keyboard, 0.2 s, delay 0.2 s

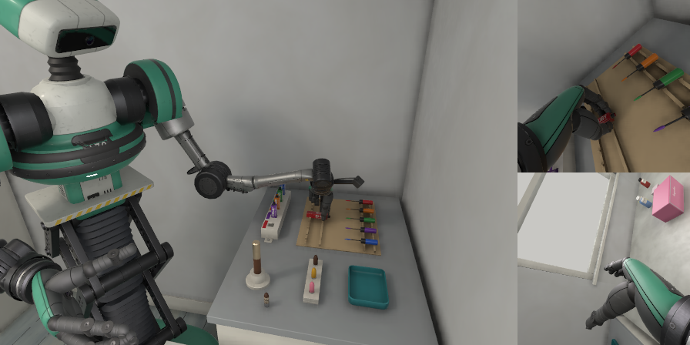R -185 308 327, 97 -17 15, 20 31 -93, 96, tips 15 -12 123, 21 106 124, 4 106 125, -13 107 122, -28 104 102. L 192 586 932, -3 100 1, -23 0 -97, 14, tips 15 -31 125, 25 -59 126, 6 -60 126, -10 -40 66, -21 -39 59. Base. Camera 610, -2 42 91, 100 4 0

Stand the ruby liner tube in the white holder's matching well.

L> r12 x14 thumb 1 -8 -3 index -1 4 -1 middle -1 3 -2 ring 0 0 -1 little 0 0 -2
